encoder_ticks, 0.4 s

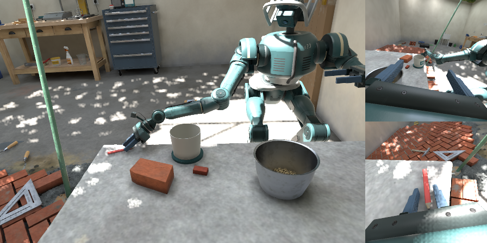R joints 61 21 89 55 -43 -31 158, 444 -805 19, 33 -75 -57, -92 -40 -1, 35. L joints 52 29 -27 96 120 -70 127, 470 42 324, -8 -99 -7, -99 9 -11, 110. Torso joints 8. Camera 1405 -407 640, -88 -11 -46, -9 99 -8
2742,2292,3065,2674,1564,1701,3840,35,2643,2381,1741,3139,3415,1254,3497,110,8

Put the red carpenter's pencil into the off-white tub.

2748,2299,3102,2652,1553,1730,3820,35,2644,2380,1740,3138,3414,1254,3498,110,8
